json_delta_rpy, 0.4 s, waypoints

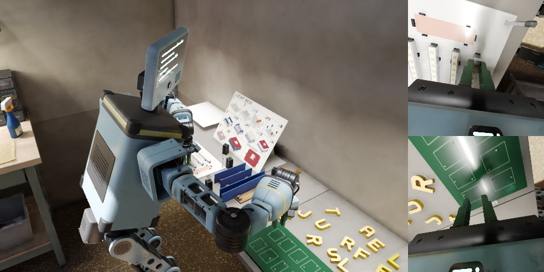R 372 -498 960, 0 -1 -100, -97 26 0, 24. L 298 90 898, 0 0 -100, -100 0 0, 14. Base. Camera -312 -1053 1842, 46 73 -51, 85 -53 1

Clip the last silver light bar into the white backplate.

{"right": {"position": {"x": -0.1, "y": 0.0, "z": -0.1}}, "left": {"position": {"x": -0.1, "y": 0.0, "z": -2.5}, "grip": 0.00}, "base": {"forward": 0.2, "left": -0.1, "turn_left": 0.0}}
